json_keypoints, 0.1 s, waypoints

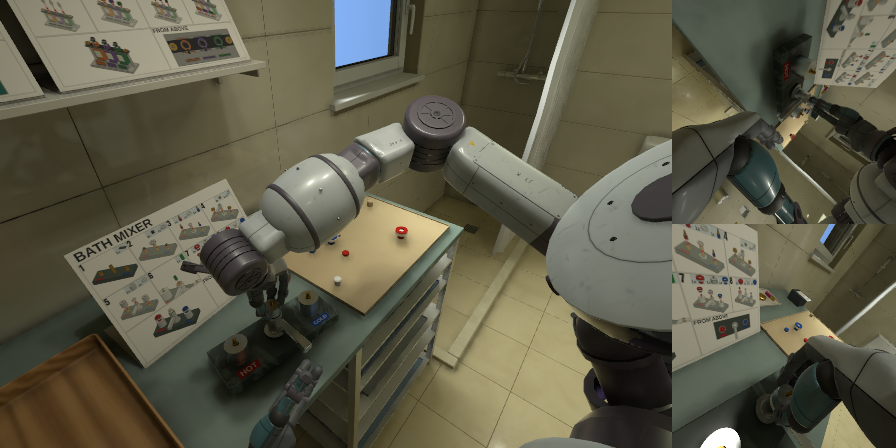R 712 90 922, 0 2 -100, 40 -92 -2, 29, tips 19 33 153, 33 81 154, 9 83 154. L 502 179 973, 7 -85 52, -45 44 78, 119, tips 21 14 152, 30 -130 154, 6 -130 154. Base. Camera 236 388 1504, 56 -61 -56, -75 -67 -1
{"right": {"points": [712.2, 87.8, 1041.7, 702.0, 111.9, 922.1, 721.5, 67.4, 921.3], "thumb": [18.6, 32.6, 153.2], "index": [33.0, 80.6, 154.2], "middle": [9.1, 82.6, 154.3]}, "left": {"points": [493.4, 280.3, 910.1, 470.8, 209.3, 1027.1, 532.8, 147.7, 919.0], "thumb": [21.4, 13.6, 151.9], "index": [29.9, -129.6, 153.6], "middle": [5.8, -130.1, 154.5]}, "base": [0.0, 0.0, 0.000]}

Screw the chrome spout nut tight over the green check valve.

{"right": {"points": [715.5, 89.4, 1040.7, 715.1, 106.0, 920.7, 714.6, 72.2, 920.7], "thumb": [22.8, 46.7, 150.3], "index": [32.3, 76.5, 153.2], "middle": [9.2, 76.4, 152.5]}, "left": {"points": [494.1, 280.3, 908.2, 471.6, 209.9, 1025.6, 535.0, 148.2, 918.4], "thumb": [21.4, 13.5, 151.9]}, "base": [0.2, -0.4, 0.000]}
